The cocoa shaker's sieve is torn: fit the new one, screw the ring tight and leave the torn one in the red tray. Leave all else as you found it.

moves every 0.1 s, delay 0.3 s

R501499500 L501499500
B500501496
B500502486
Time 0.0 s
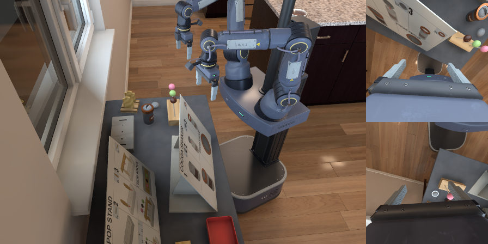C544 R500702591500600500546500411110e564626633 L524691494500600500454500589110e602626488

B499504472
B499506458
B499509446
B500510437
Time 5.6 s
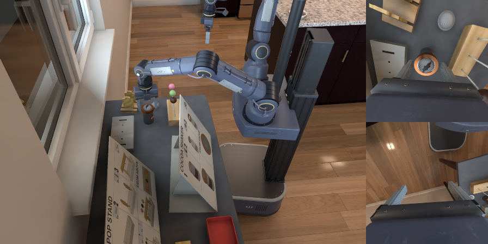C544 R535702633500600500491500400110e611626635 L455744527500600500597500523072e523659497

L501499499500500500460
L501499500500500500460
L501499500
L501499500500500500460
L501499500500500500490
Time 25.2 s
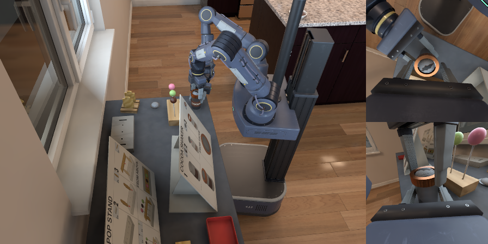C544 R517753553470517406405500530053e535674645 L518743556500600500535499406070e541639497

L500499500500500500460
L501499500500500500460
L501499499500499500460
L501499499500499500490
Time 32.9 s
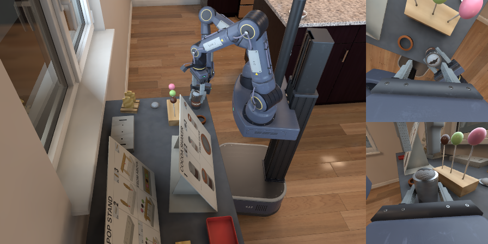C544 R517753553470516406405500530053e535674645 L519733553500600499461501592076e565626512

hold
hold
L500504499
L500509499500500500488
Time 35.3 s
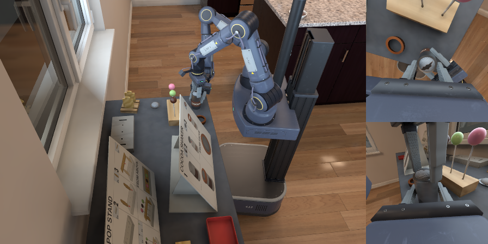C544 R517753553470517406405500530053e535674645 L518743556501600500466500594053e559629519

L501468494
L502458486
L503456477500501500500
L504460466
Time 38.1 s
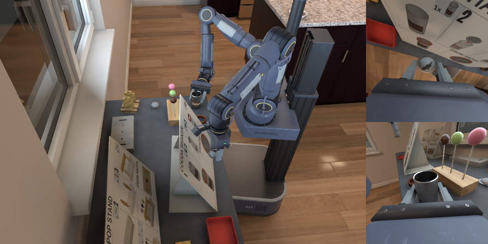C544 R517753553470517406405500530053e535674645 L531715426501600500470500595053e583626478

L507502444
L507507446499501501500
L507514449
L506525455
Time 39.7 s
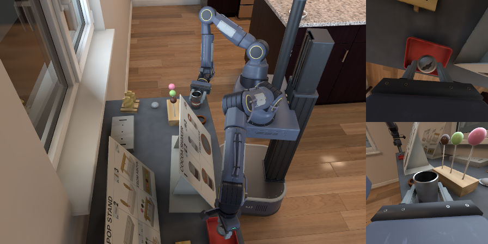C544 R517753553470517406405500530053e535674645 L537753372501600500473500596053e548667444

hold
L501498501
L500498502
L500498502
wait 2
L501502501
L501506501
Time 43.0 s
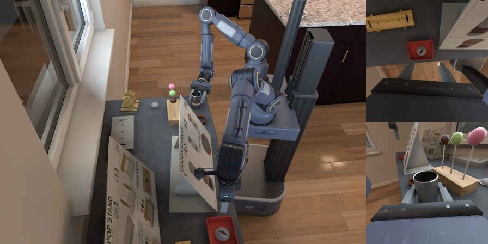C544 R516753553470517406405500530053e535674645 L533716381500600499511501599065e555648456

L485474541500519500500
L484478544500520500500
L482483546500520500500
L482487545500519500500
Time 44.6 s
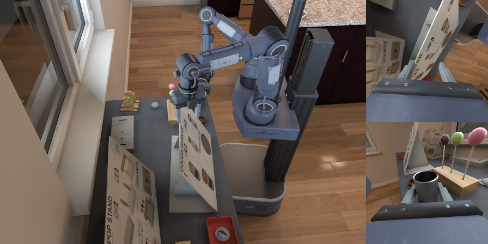C544 R516753553470517406405500530053e535674645 L503691454501600499594500533065e577626480

L481500548500520501500
L482499548501520500506
L483499546501519500500
L482500547500519500500
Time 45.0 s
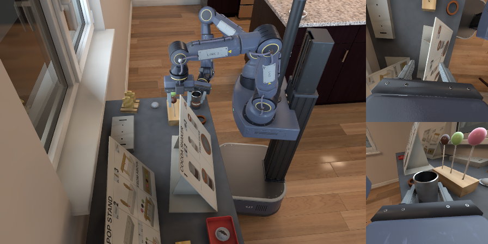C544 R516753553470516406405500530053e535674645 L495691474501600499600500505065e572626484

L482501548500520500500
L482501548500520500504
L482502547501519501500
L482504546501519501500
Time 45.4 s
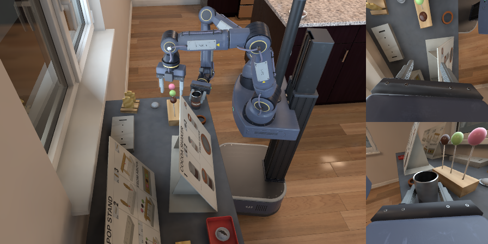C544 R516753553470516406405500530053e535674645 L487691494501600500597499477071e565627490

L482508547500520500500
L482512547500520500504
L483516543500519500500e477514525
L484521542501519501500
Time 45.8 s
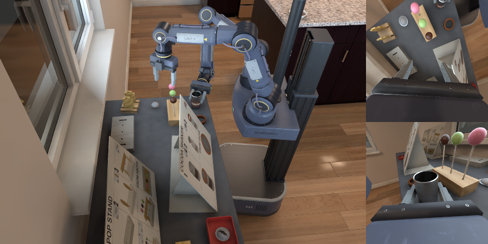C544 R516753553470516406405500530053e535674645 L479692514500600500587500450075e555630498

L485526540501519501500
L486531537500519500500
L487536533500517500500
L489542530501516501500
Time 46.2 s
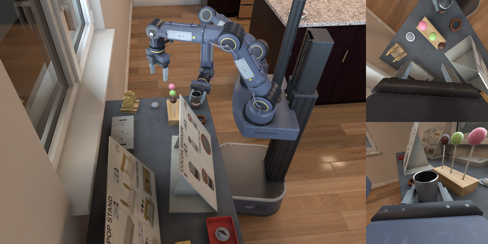C544 R516753553470516406405500530053e535674645 L471699533501600500568499427079e545636508

L491547526501515501500
L493549521500514500500
L494552516500514500500
L495553511500514501500
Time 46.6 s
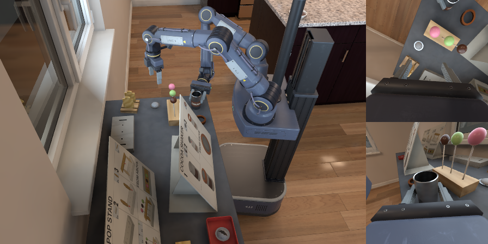C544 R516753553470516406405500530053e535674645 L465715548501600500547499412079e536645516

L498553508501514501500e486521509
L499547504501512501500
L500537502500509500500
L500523501500506500500
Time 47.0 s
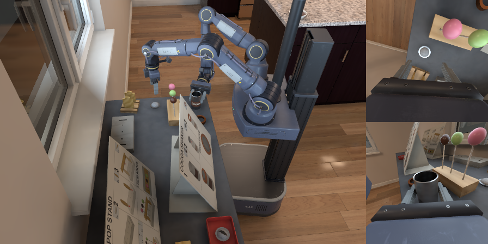C544 R516753553470516406405500530053e535674645 L462737556501600499527499404079e528655521

L501509500
hold
L501499499
hold
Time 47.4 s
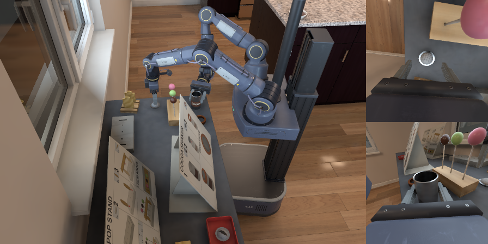C544 R516753553470516406405500530053e535674645 L461753557501600499513499401079e524661524

hold
hold
L501500499
L502500498
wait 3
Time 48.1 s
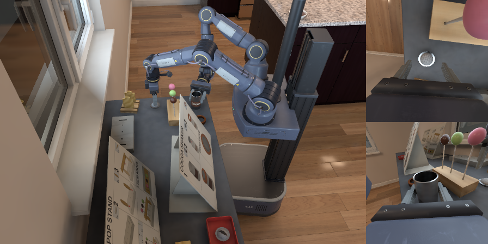C544 R516753553470516406405500530053e535674645 L461754557501600500513500401079e523661523

L500503500
L500507500500501500493
L500513500
L500516501500500501486
L500517501
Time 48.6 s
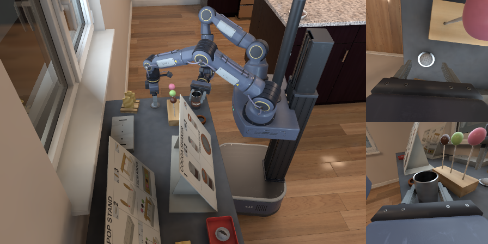C544 R516753553470516406405500530053e535674645 L461755557501600500513499401079e523662523

L501515500
L501510499
L501505499
L501502500
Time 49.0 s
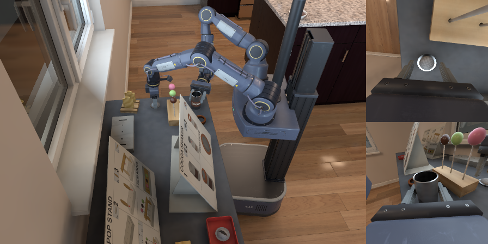C544 R516753553470516406405500530053e535674645 L461762557500600499512499401065e522665524

hold
hold
L500499499500500500483
hold
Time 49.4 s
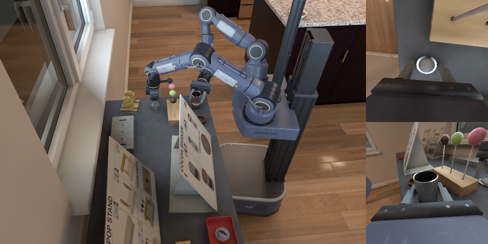C544 R516753553470516406405500530053e535674645 L461765557500600499512499401065e521666525

L501499500
hold
hold
hold
hold
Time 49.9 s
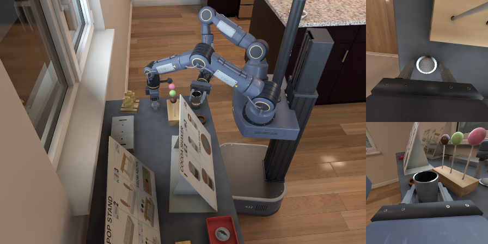C544 R516753553470516406405500530053e535674645 L461765557500600499512499401062e521667525

hold
L501492499500498500500
L501482499500494500500
L501467500501489500500
L501455500500483500500
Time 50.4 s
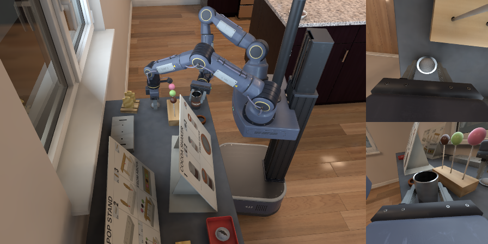C544 R516753553470516406405500530053e535674645 L461764557500600499513499401052e521667525

L502447499500479500500
L503444499500478500500
L504443499500478500500
L505444500500478499500e515484504
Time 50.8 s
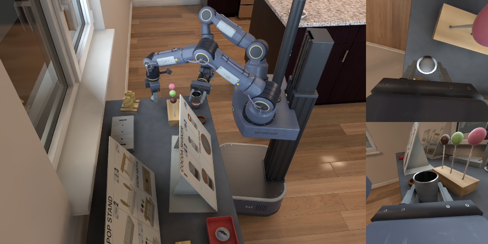C544 R516753553470516406405500530053e535674645 L461749557500600500532500405052e524660524

L506443500500477499500
L508444500500477500500
L510444499500477500500
L513445499500477499500
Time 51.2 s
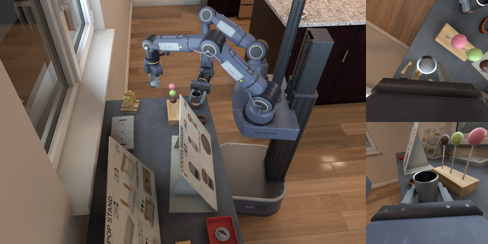C544 R516753553470516406405500530053e535674645 L463725557500600500561500421052e531651524

L519448499500477499500
L527453499499477500500
L537465498499477500500
L546476498500477500500
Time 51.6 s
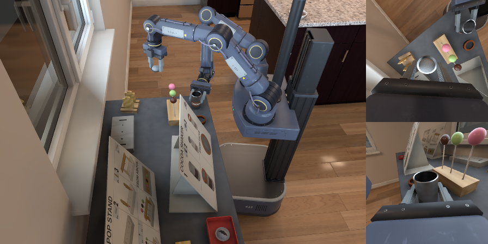C544 R516753553470516406405500530053e535674645 L467702557500600500584500446052e537645524

L553487498500477500500
L555496499500476499500
L555504499500474499500e541480485
L553511498500473499500e538484485
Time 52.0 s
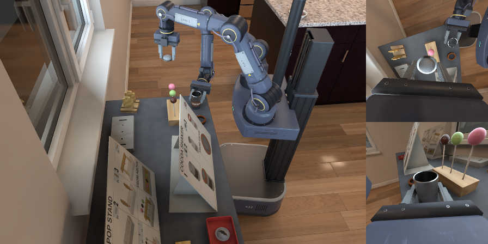C544 R516753553470516406405500530053e535674645 L483689557500600500597500477052e550634520

L544523498500474500500
L536535499500474500500
L526545499500475499500
L519550499500477499500
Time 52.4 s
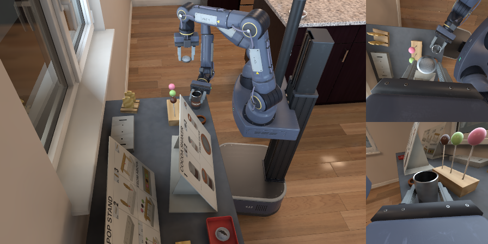C544 R516753553470516406405500530053e535674645 L506692557500600500599500515052e568625513

L513553499500477500500
L509554499500477501500e495504521
L506552500500479500500e491506526
L504549500500480500500e488508527
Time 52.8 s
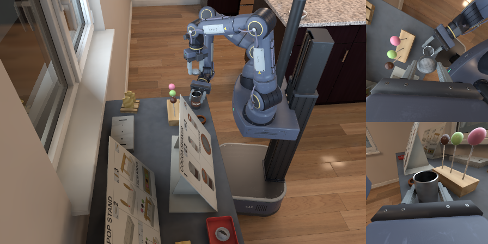C544 R516753553470517406405500530053e535674645 L516712556501600500587499549052e573623512

L501535499500485501500e490507519
L501523499501491501500e493505513
L501510499501496500500e496503506
Le498501502
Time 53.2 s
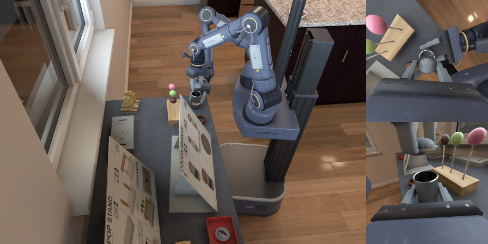C544 R516753553470516406405500530053e535674645 L518733556501600499568500573052e570626522

hold
hold
L501501500
L501504500
L501508500
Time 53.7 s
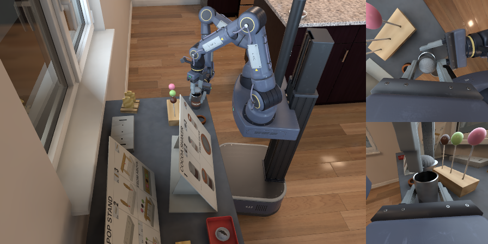C544 R516753553470516406405500530053e535674645 L518737556501600500564500577052e568627525

L501511499
L501510499
L501508500
L500505500
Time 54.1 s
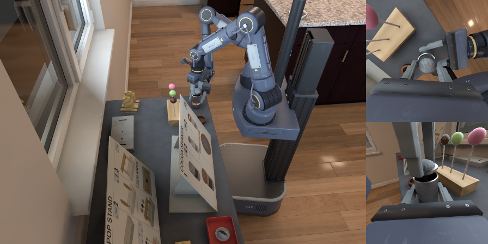C544 R516753553470516406405500530053e535674645 L518740556501600500564500576052e567628526

L500503500
L501501499
hold
hold
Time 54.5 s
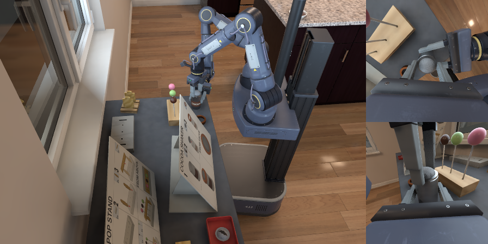C544 R516753553470516406405500530053e535674645 L517743557501600500564500576052e565629528

L501500499500500500514
hold
hold
hold
hold
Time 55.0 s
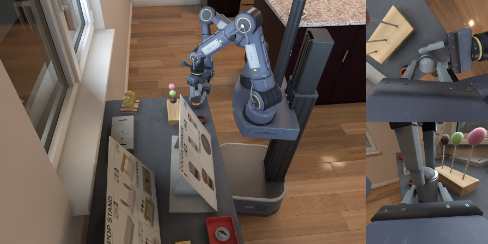C544 R516753553470517406405500530053e535674645 L518743556500600500565500576052e565629528

hold
L501496500500499500500
L501491499500497500500
L501482495500492500500
L502473490500485500500
